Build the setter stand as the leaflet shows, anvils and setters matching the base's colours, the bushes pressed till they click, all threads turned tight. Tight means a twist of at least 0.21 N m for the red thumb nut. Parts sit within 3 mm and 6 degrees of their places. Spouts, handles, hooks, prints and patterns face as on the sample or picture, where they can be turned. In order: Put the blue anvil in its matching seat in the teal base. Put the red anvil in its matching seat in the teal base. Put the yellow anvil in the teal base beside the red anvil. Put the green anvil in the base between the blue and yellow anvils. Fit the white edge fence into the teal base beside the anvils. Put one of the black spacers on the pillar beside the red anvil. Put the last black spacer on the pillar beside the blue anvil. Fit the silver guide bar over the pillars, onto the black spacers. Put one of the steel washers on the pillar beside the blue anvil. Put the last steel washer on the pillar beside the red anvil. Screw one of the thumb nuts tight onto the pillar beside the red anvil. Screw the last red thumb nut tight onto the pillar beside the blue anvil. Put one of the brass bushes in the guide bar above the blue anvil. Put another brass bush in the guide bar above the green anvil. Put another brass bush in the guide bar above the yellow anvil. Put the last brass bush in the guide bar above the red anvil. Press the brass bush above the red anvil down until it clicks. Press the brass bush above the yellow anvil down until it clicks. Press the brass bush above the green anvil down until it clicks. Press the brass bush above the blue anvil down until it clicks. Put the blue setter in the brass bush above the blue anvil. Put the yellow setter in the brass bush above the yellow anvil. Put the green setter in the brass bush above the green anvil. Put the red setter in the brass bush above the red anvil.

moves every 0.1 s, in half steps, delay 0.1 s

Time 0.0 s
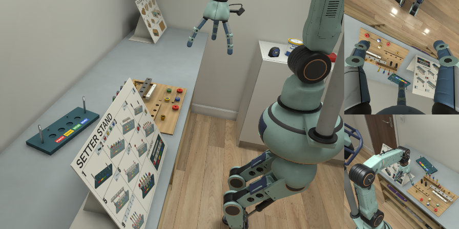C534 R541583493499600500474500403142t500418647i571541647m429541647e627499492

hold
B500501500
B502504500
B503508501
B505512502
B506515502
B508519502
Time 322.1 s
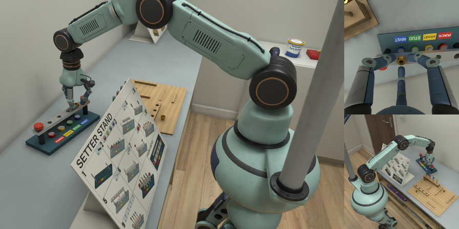C534 R420649479499600501411499453030t500477647i520511646m480511647e494547450

R500482500500494500500
R505470506500488500500
R512460516500482500500
R522460534499480498500
R534468555499480498500
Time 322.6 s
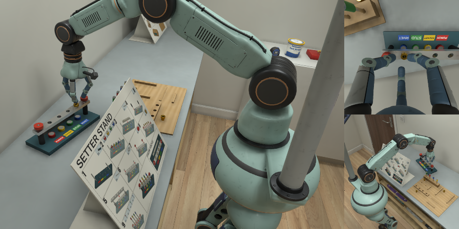C534 R421642481498600501416499446030t500477647i520511647m480511647e496542451

R544476570500478500500
R550482583500478500500
R553490590499480498500
R555496594499480498500
R554500592500478500500
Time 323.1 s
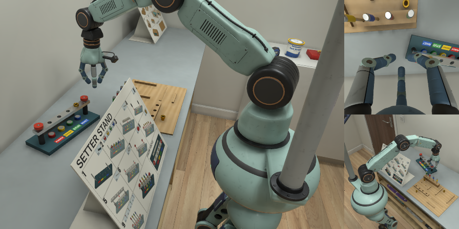C534 R435636503499600500430500429030t500477647i520511647m480511647e503538460

R556504591500478500500
R559508589500480500500
R564512590500480500500
R565516587502478499500
R567522582502478499500
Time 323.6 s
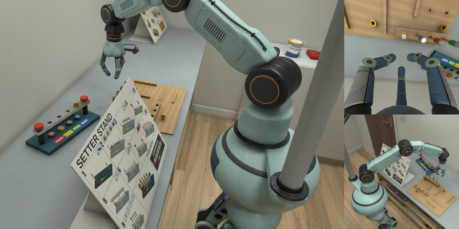C534 R451638528499600500446499416030t500477647i520511647m480511647e510540473

R567530573499478498500
R563536564500480500500
R553546548502480499500
R539550532502480499500
R526550519500482500500
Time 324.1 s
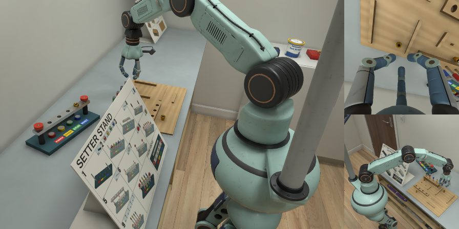C534 R468648546500600500464500407030t500477647i520511647m480511647e517546484

R513544509500486500500
R506536504502490499500
R501526502
R500520500
R500512500
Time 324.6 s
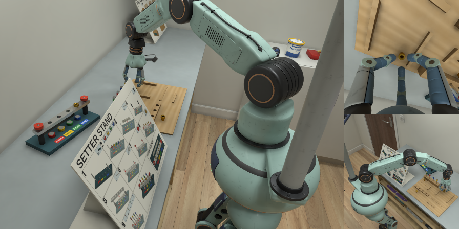C534 R471658548500600500474500404030t500477647i520511647m480511647e518552488

R500508500
hold
hold
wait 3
R497506499498500501500
R497512497
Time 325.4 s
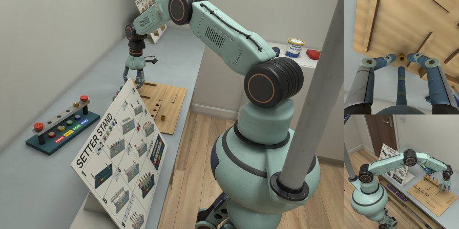C534 R471660548500600501474501404030t500477647i520511647m480511647e517553488

R497518499
R498520501
R500518500
R500514500
R500508500
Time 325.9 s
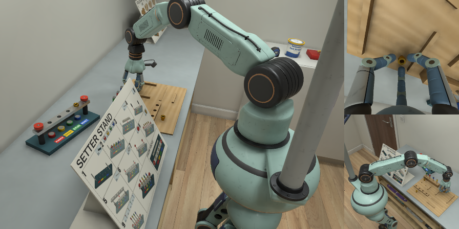C534 R470665548500600500474500404030t500477647i520511647m480511647e517557489

hold
R500500500
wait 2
Rt500505500i495497500m505498500
hold
Rt500505500i495497500m505497500
Rt500505500i494497500m505497500
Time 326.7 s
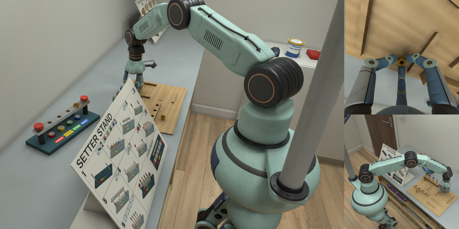C534 R470665548500600500474500404022t500481647i516509647m484510647e517558489

Rt500505500i494497500m505497500
Rt500501500i499499499m503498500
Rt500503498i495497497m505497497
Rt500507496i490494494m509495494
Rt500510495i487493493m512494493
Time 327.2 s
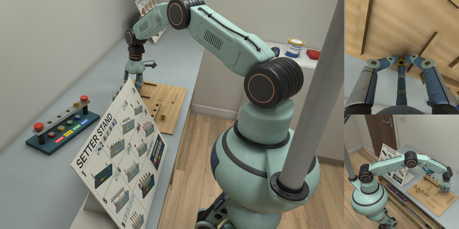C534 R470665548500600500474500404016t500483647i514508647m487508647e517558489

Rt500509496m511494494
R500494500500502500500
R500482500500504500500
R497466499500508500500i488492493
R496454495500512500500
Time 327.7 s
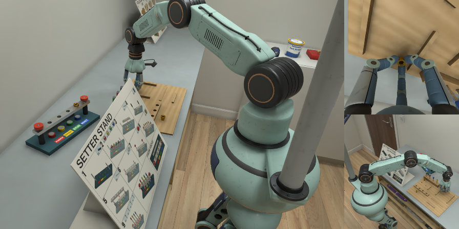C534 R470664548500600500472500404015t500484646i513508647m487507646e517556489

R486442489500512500500
R473434480500512500500
R461434463500512500500
R446438446500512500500
R438450434499514498500
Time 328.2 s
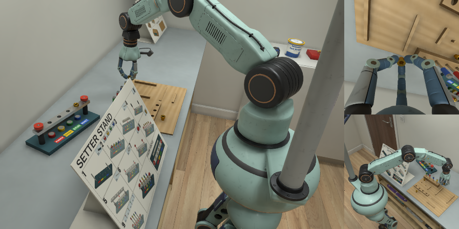C534 R463646541499600500460500408014t500484646i513507647m487507646e516546483

R433460427499514498500
R434472420500512500500
R436480415500512500500
R440486413500512500500
R442490412500512500500
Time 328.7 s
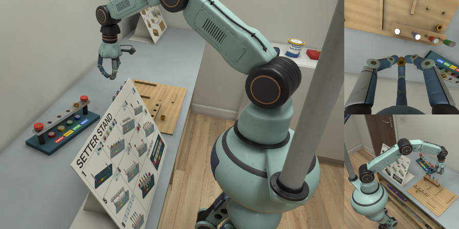C534 R445637519500600501449500414014t500484646i513507647m487507646e509540471

R443494410498514501500
R444498409498514501500
R444500409500512500500
R446502408500512500500
R450504411500512500500
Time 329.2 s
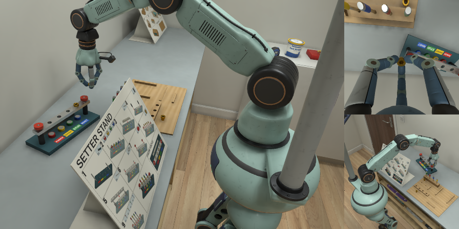C534 R429636494500600501439500421014t500484646i513507647m487507646e501538458

R451508414500512500500
R457512425498514501500
R462514436498514501500i489492494m509494495
R469518453500512500500
R479524468500508500500
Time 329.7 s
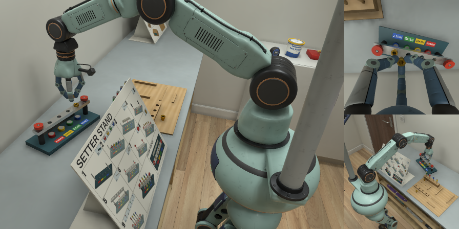C534 R418639474500600500430500429014t500484646i513507647m487507646e494543447

R486526480
R495522494498502501500
R500518500
R501514502
R500508500
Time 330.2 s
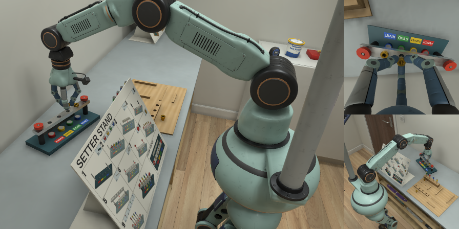C534 R415645469500600500427500432015t500484646i513507647m487507646e491548446

hold
R500502500
hold
hold
hold
R502504499503500501500
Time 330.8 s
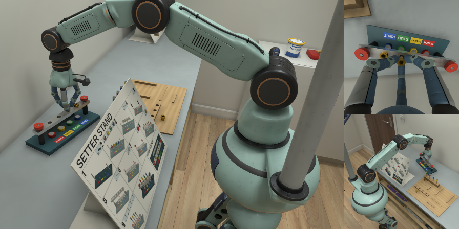C534 R415646469500600500427500432015t500484646i513507647m487507646e491549446

R504508498503500503500
R502508499
R500508500
R500508500
R500506500
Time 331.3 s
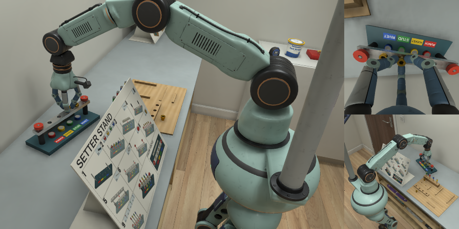C534 R415648469499600501427500432015t500484646i513507647m487507646e491548445

R500506500
hold
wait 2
Rt500504498i494496497m505497498
R500498500t500501500i499500500m501500500
Rt500498500i502501500m498501500
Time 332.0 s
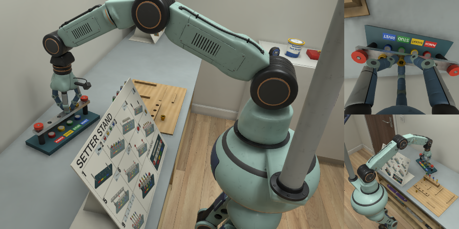C534 R415649469499600501427500432015t500484646i513507647m487507646e491548445

Rt500496500i504502500m496502500
Rt500489499i510506499m491505499
Rt500490500m491505500
Rt500494500
Ri502502500
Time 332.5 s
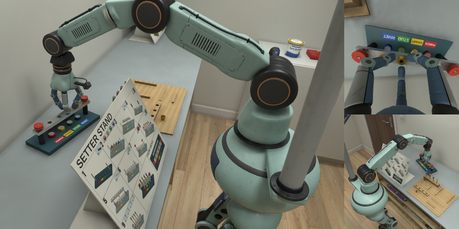C534 R415649469499600501427500432034t500474646i522512647m479512646e491548445

hold
hold
R500494500500496500500
R500482500500490500500
R508472503502482499500
R521468508502476499500
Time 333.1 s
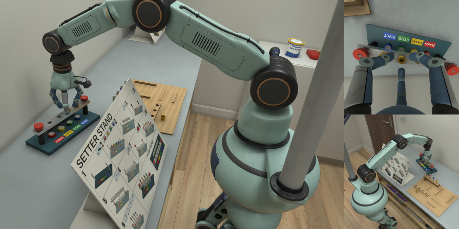C534 R415647469499600501429500429039t500472646i524514646m476513647e492547445

R535468513502472499500
R548474517502470499500
R558480521501468497500
R561484522501470497500
R561488522502470499500
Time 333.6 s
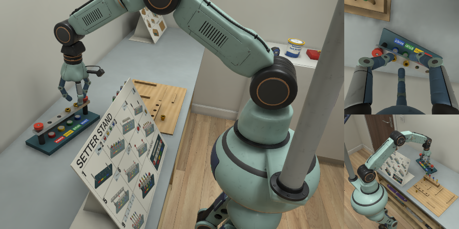C534 R426639473499600503451502413039t500472646i524514646m476513647e498534446

R560490521502470499500
R560492521502470499500
R559494523502470499500
R562498524502470499500
R562500524503470501500
